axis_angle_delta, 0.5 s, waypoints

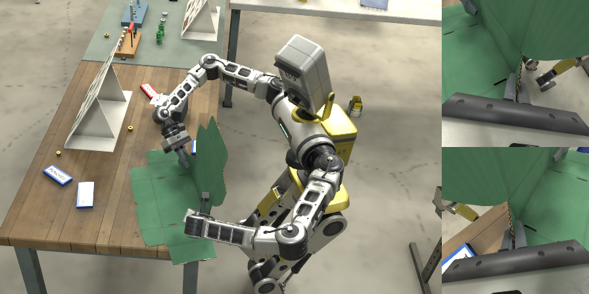R 410 -138 895, -35 66 -66, 79 59 17, 2. L 409 138 894, -36 -66 -66, -79 59 -17, 2. Base. Camera 759 1251 2199, -25 -72 -65, -96 26 7

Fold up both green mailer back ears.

right position: 0.6 0.8 0.1; rotation: -0.21 -0.02 0.98 21.8; gripper: 0.0
left position: 0.7 -0.8 0.1; rotation: 0.22 -0.01 -0.98 21.4; gripper: 0.0
base: 0.0 0.0 0.0
